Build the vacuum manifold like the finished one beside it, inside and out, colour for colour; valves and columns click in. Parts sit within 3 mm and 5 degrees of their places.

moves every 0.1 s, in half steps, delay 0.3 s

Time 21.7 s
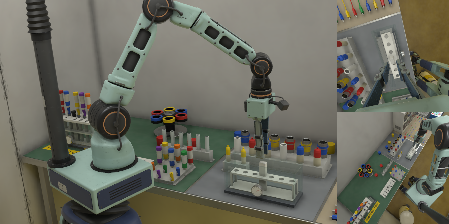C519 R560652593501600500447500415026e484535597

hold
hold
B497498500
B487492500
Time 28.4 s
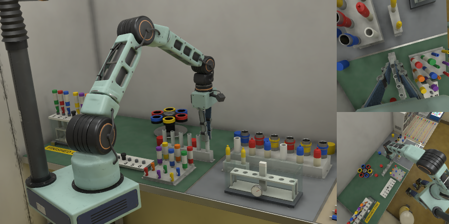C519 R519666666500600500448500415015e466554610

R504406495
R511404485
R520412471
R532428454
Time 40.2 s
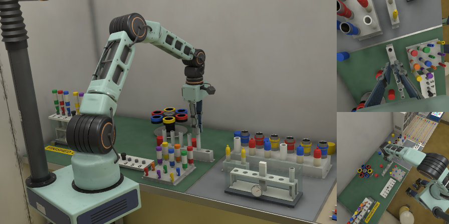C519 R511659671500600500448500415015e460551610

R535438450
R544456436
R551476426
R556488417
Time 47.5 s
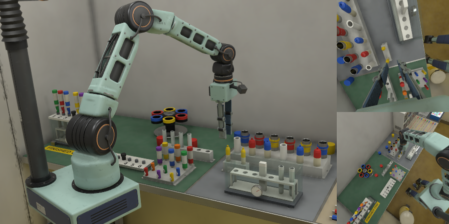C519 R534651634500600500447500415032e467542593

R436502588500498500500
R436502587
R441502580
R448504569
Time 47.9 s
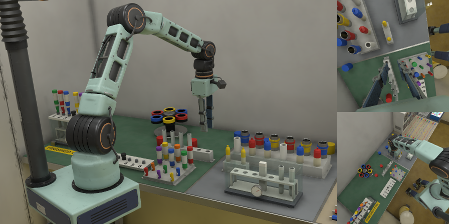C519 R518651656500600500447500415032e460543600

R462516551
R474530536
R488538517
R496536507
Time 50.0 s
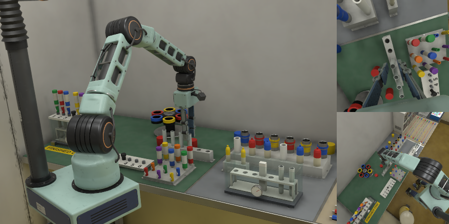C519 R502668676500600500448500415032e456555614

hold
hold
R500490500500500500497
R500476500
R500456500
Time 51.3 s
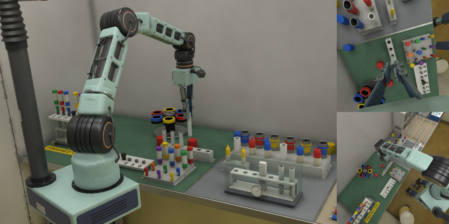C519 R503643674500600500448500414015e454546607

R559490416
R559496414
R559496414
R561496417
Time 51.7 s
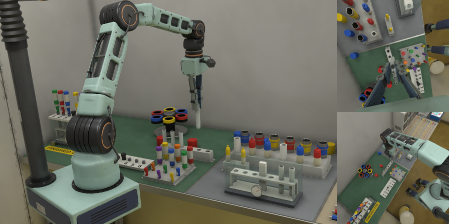C519 R513633661500600500448500415015e456540598

R561496415
R559496414
R559496416
R559496416500502500500
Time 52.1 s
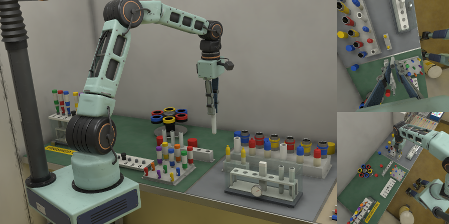C519 R527632642500600500448500415015e460537590

R561496415
R562496413
R561496415
R559496416
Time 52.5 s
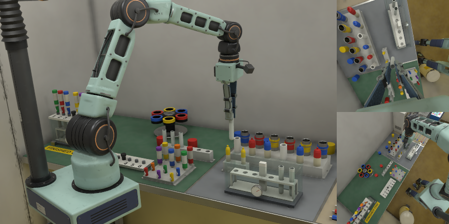C519 R540631624499600500447500415015e465536585

R558496418
R551498426
R544504436
R531516455
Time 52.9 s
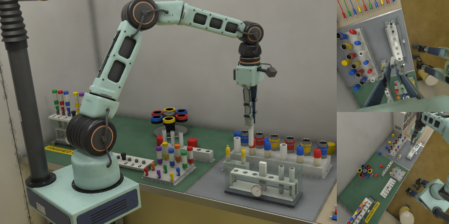C519 R554630604499600500447500415015e473538580

R521532473
R510552489e515514511
R503564497e512516514
R500558500
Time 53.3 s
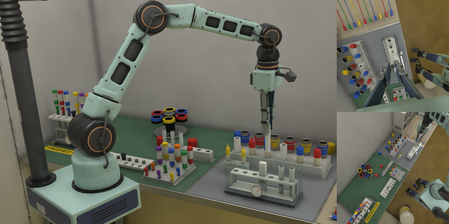C519 R564632591499600500447500415015e480541577

R500540500
R498520499
R499506502
hold
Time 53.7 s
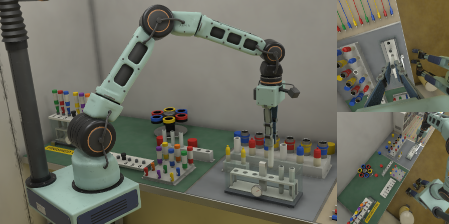C519 R566644589500600500447500415015e483544579

R500500500
hold
hold
R500508500
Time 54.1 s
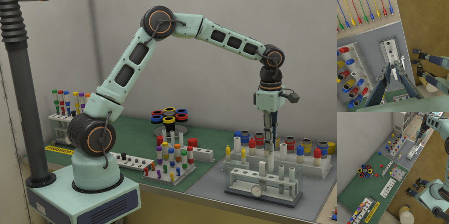C519 R565647589500600500447500415015e484545579

R501516498
R503522499500502500500
R500528500
R498534499
R500540500
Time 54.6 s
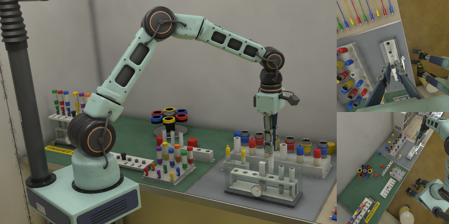C519 R566649589500600500447500415015e484545579

R500546500
R500550500
R498542499
R500526500
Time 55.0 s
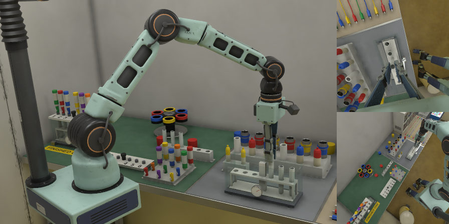C519 R566657589500600500446500416015e487548581

R500510500
hold
hold
hold
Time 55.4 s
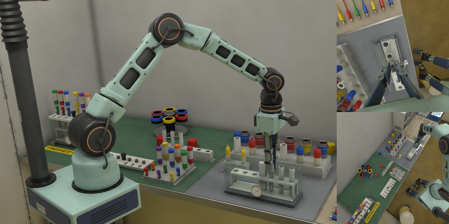C519 R566665589500600500446500416015e490551582

hold
hold
hold
R500500500500500500512
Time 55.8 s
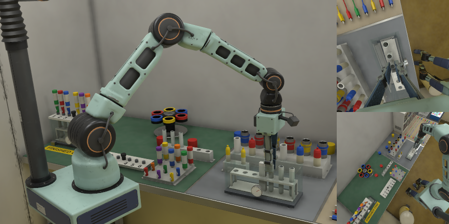C519 R565665589500600500446500416015e490551582

hold
hold
hold
hold
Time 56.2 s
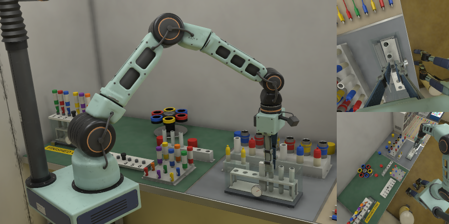C519 R565665589500600500446500416020e490551582

hold
hold
hold
hold
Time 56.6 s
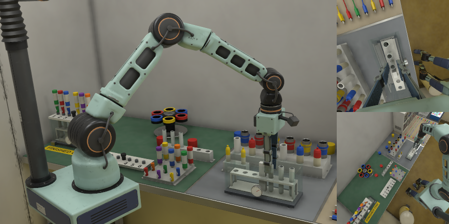C519 R565665589500600500446500416027e490551582

hold
hold
hold
R500492500
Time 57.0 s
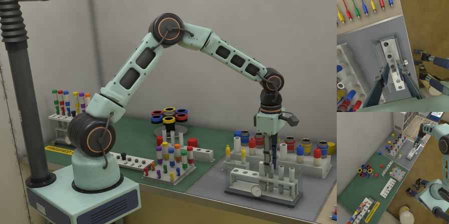C519 R565665589500600500446500416027e490551582

R500478500
R500460500
R497448503
R489448513
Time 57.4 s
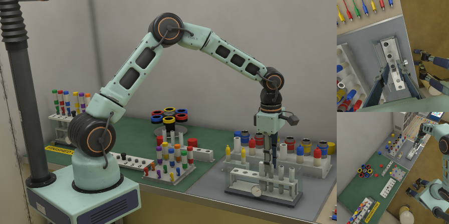C519 R565663589500600500446500416027e489550582

R482458524500500500505
R470476541
R458490558
R447498573
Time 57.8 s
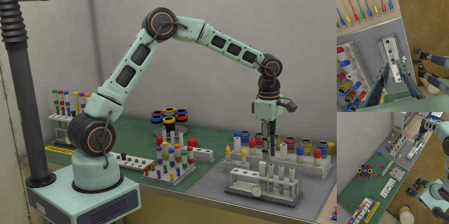C519 R564653591500600500446500416028e485546581

R441502580500498500500
R437502583
R438500581
R437500583
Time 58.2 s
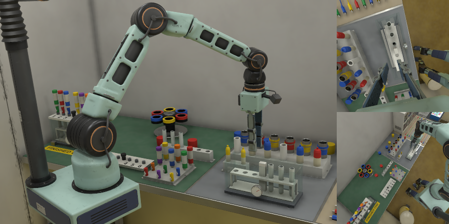C519 R554651604500600500446500416032e478543584

R437502583
R437502583
R437500583
R437500583
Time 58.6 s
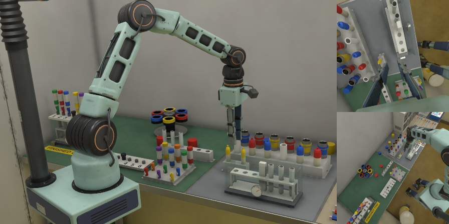C519 R539651622500600500447500415032e469540589

R439502583
R439502583500498500500
R437502583
R437500585
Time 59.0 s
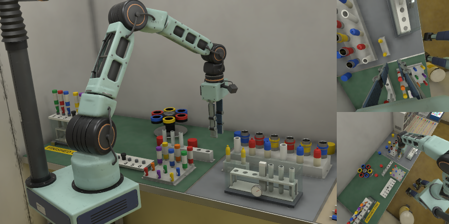C519 R525651640500600500447500415032e462540594

R439500583
R437502583
R438502581
R447502571
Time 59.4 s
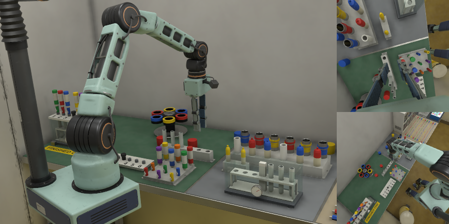C519 R511651659500600500448500415032e457543601

R454506563
R467518544e484522529
R479532527
R491536516
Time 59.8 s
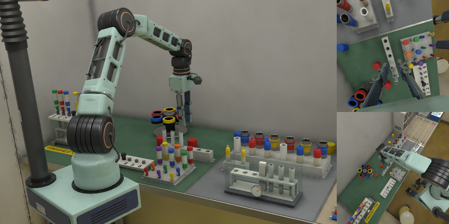C519 R499651674500600500448500415032e452547608

R498534506
R500520500
R501508498
R500500500
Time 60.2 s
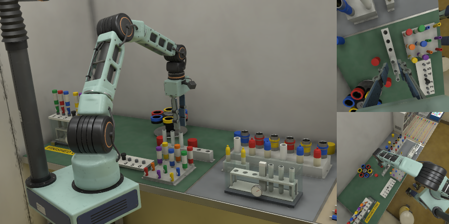C519 R494658681500600500448500415032e450552614

hold
hold
hold
R500510500
R500522500
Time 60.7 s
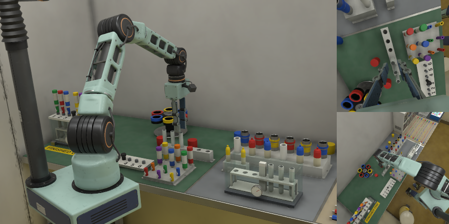C519 R494660681500600500448500415032e450553614

R498532499
R497534501
R500524500
R500508500500498500500
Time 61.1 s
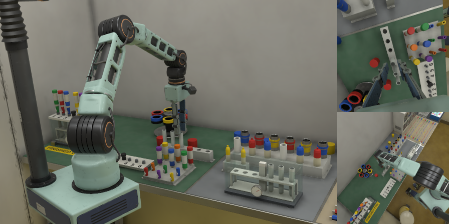C519 R494663681500600500448500415032e450553615

R500500500
hold
R500500500500500500481
hold
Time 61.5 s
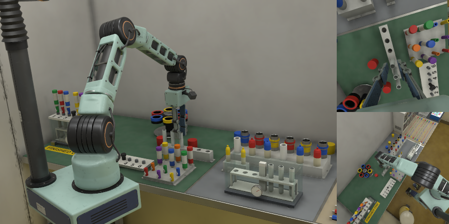C519 R494667681500600500448500414032e451555617

hold
hold
hold
hold
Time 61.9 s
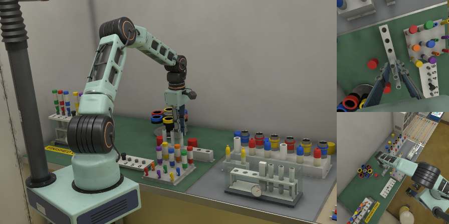C519 R494667681500600500448500414017e451555617

R500490500500500500497
R500476500
R500452500
R501432498
R503412497
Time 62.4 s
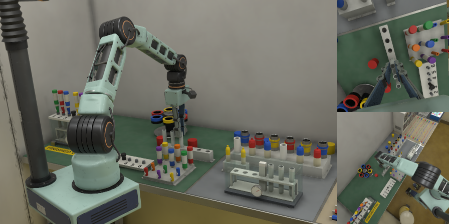C519 R494666681500600500448500414015e451555616

R507402492
R514410477
R525422462
R540444441
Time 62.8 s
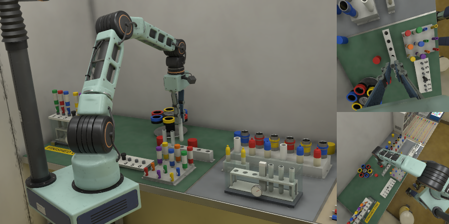C519 R494649681500600500448500414015e449550612

R551464426
R556480417499502502500
R560492412
R563496409
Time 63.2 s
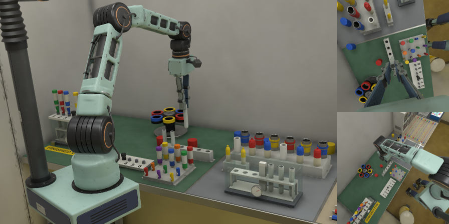C519 R501634670500600500448501414015e450542603

R562496411
R561496408
R561496408
R563494409
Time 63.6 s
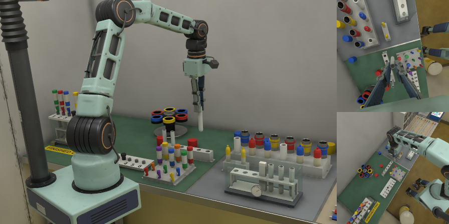C519 R515632651500600501448500415015e454537594

R562494411498502499500
R561496410
R561496410
R563494409
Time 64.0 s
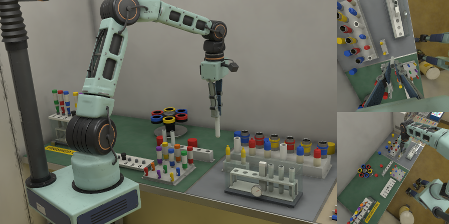C519 R529631631500600500448500415015e458535586

R560496412
R556498419
R547500431
R536512448
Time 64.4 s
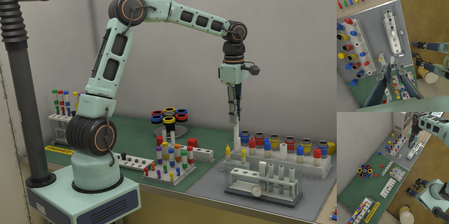C519 R543630611500600500447500415015e464534581

R524530466
R511552485
R504564495
R500558500
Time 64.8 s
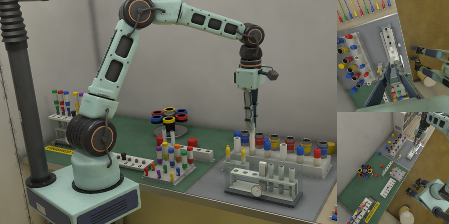C519 R553632598500600500447500415015e470536579

R499542502
R499524502
R500508500
hold
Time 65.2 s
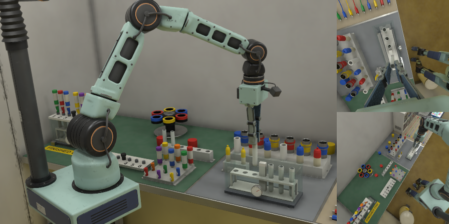C519 R554644596500600499447499415015e474539580

hold
hold
R500508500502502501500
R499516502e501504509
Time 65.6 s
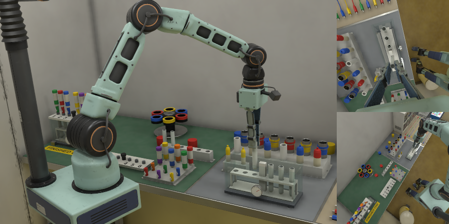C519 R554646596500600499447500415015e475540581

R499522502
R499528502
R499534497
R500540500
